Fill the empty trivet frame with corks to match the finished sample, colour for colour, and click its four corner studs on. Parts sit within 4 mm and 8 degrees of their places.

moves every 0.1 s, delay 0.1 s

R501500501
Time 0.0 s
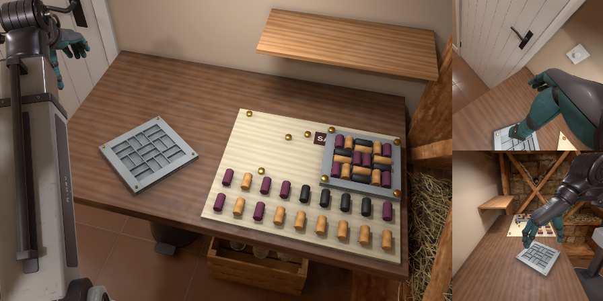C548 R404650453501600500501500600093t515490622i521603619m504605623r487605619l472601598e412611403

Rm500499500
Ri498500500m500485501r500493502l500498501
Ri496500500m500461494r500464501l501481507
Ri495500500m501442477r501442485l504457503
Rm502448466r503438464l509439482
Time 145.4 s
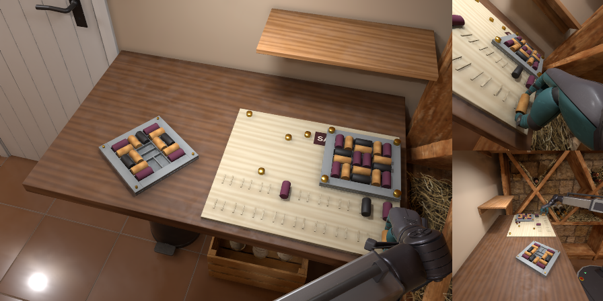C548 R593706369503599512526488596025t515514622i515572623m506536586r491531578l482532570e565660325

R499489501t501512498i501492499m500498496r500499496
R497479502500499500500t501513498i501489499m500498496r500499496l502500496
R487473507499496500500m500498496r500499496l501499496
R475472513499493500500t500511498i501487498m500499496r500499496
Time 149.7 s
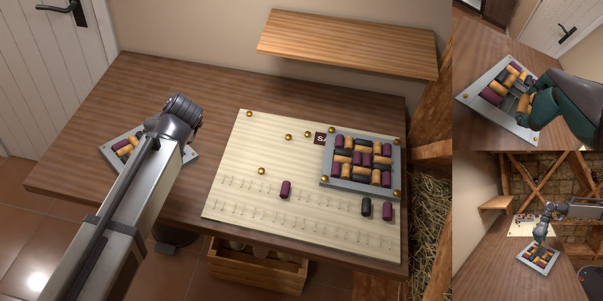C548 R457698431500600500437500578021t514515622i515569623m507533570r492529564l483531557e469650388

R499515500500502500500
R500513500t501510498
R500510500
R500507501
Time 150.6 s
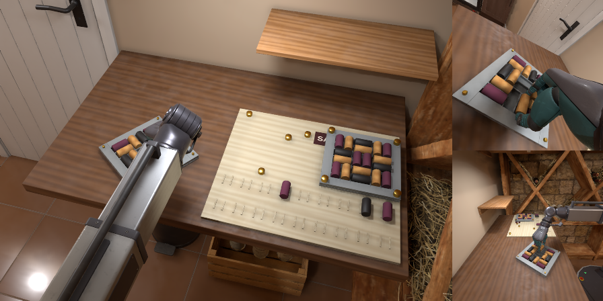C548 R457705431500600500439500579021t514515622i515569623m507533570r492529564l483531557e468656388

Rt500499500r499500500l500500499
Rr500500499l500500499
Rt500498500i500499500r500500499l501500500
Rt500498500i500501500l500500501
Rt500494500i500505500m500500501r500500501
R500499500t500491500i500513500m500502505r499501506l500500506
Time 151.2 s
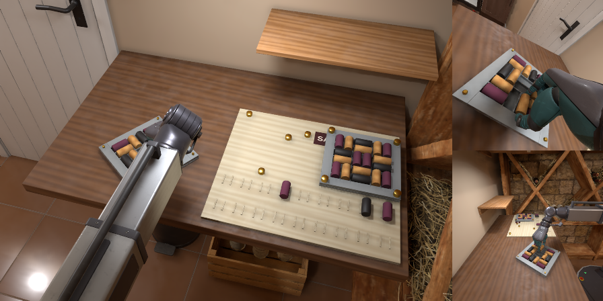C548 R457705431500600500439500579024t515514622i515572623m507533570r492529565l483531556e468656388

R500490500t500487499i500514499m500501510l500500509
R503480500500501500500t500493500m500500509l500500506
R516477496501504500500t501499500m499502511r500501503l499501508
R531481491501508500500t501504501r500501503
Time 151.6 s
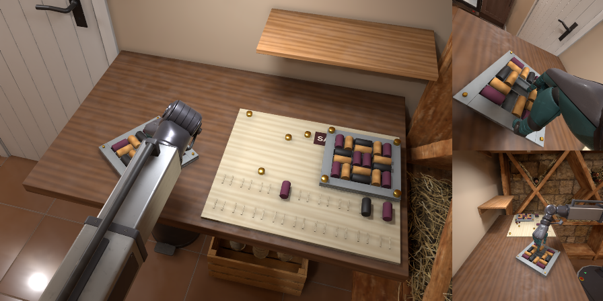C548 R457703431500600500439500579041t515503622i515585623m507534577r492530571l483531562e469652387

R543487487501510500500t500505500r500501503l500501506
R549495485501510500500t500504500m500501502r499501503
R551499484501510500500r500501503l501501502
R552500484501510500500m500501501r500500502l500501502
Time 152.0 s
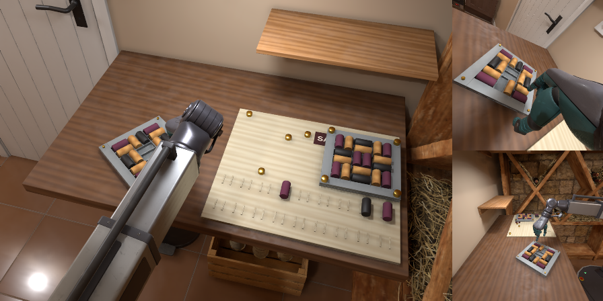C548 R473695425500600502450498587040t515506622i515587623m506536586r492531575l482531569e480648380

R552500484501510500500
R552500484501510500500
R551500485501509500500
R552500484501509500500
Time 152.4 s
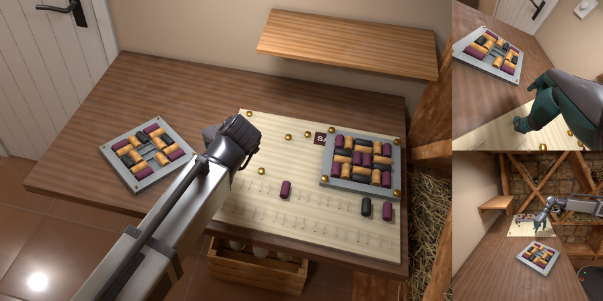C548 R496695418499600504464496593039t515508622i515587623m506536587r492531578l481532570e496648371

R551501484501510499500
R551501485501510499500
R551500485501510500500
R551500484501510500500
